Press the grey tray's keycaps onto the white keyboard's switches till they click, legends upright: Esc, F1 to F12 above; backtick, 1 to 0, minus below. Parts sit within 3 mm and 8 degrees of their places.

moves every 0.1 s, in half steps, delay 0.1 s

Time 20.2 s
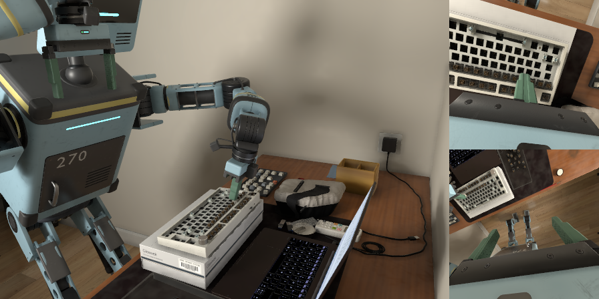C518 R429531434501600499439500421110e372512397 L502618487478597510547501588000e509553558

L499530503
hold
L499526503
L499506503
L499484503
L500470506
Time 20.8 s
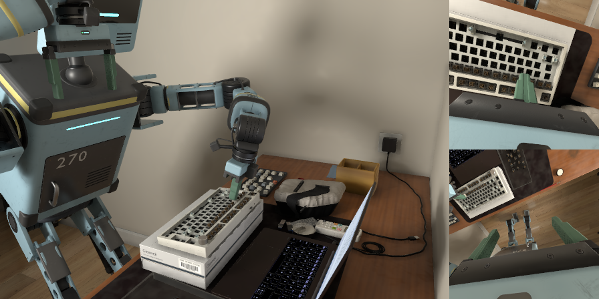C518 R430531434500600499439500421110e372513397 L502617487478597512547500588000e509553557

L500466513500498500500
L501470529497482497500
L508474550496466495519
L514484580494448496500
L517494600492436496500e481500637
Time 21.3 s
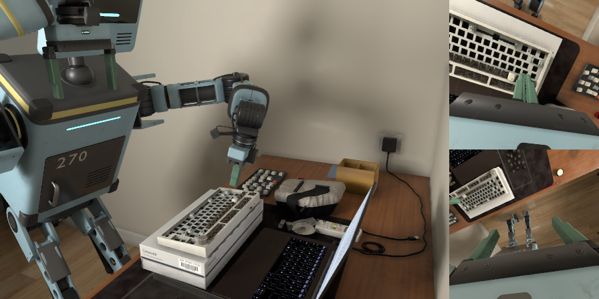C518 R430531434501600499439500421110e372512397 L504610496479598506530501595007e509550567

L517504608491432497500e466510644
L518514606491432499500e453520638
L520524605491432503500e441528632
L520530605490432508500e429530623
L520538603489432510500
